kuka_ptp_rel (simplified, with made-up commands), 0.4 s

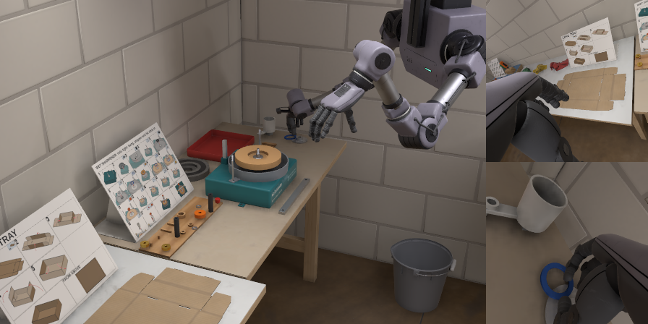R joints -5 39 61 9 -68 96, 269 -688 29, -7 10 -99, -22 -97 -8, 10, tips 16 28 109, 22 64 110, 5 44 75, -11 40 66, -27 38 59. L joints 54 27 96 28 -112 3, 593 425 527, 0 0 -100, -100 0 0, 96, tips 15 12 123, 26 -105 124, 5 -106 125, -16 -106 122, -40 -102 103. Torso joints 663. Base. Camera 1286 1890 1202, -26 -86 -43, -96 29 -1

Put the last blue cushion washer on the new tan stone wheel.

R: PTP_REL {A1 2.96, A2 -2.48, A3 -6.36, A4 -3.02, A5 3.87, A6 -0.58}
R: GRIP(9.8)
